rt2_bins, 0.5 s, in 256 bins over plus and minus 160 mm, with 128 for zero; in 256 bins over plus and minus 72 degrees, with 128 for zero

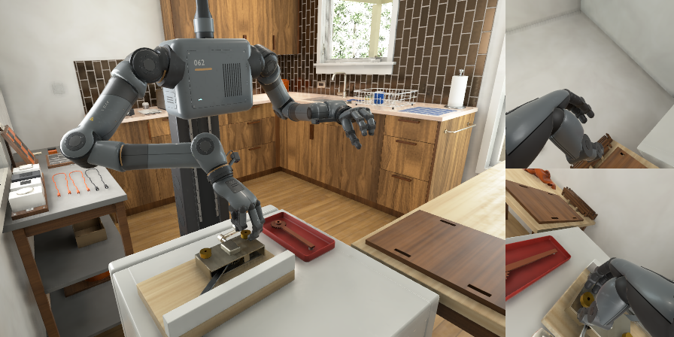R 481 -152 86, 1 0 -100, 98 19 1, 36, tips 17 20 124, 26 73 125, 6 74 124, -13 40 64. L 508 249 254, 70 -30 -65, -60 26 -76, 48, tips 17 -15 124, 26 -79 125, 6 -79 125, -13 -40 66. Camera 1046 -506 482, -78 53 -33, 57 82 -4

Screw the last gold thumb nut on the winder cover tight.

0 129 127 128 127 128 220 160 128 128 128 128 128 128 128 127 128 128 128 129 128 128 128 128 128 128 128 128 128 128 128 128 128 128 128 128 128 128 128
